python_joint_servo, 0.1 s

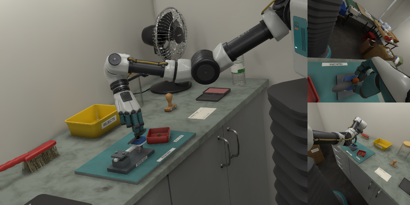R joints 55 17 50 48 -115 -97, 550 -292 108, 0 0 -100, -17 99 0, 24, tips 15 27 125, 23 67 126, 7 67 126, -10 40 66, -22 39 59. Torso joints 456. Base. Camera 709 1344 742, -13 -94 -31, -97 18 -14
arm.servo_j([0.957, 0.293, 0.868, 0.840, -2.000, -1.698])
arm.gripper.move(0.024)
arm.move_thumb(0.015, 0.027, 0.125)
arm.move_index(0.023, 0.067, 0.126)
arm.move_middle(0.007, 0.067, 0.126)
arm.move_ring(-0.010, 0.040, 0.066)
arm.move_little(-0.022, 0.039, 0.059)
torso.move(0.456)
base.move(0.000, 0.000, 0.000)

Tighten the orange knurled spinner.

arm.servo_j([0.955, 0.293, 0.869, 0.841, -1.997, -1.694])
arm.gripper.move(0.013)
arm.move_thumb(0.015, 0.033, 0.125)
arm.move_index(0.023, 0.061, 0.126)
arm.move_middle(0.007, 0.061, 0.126)
arm.move_little(-0.021, 0.039, 0.059)
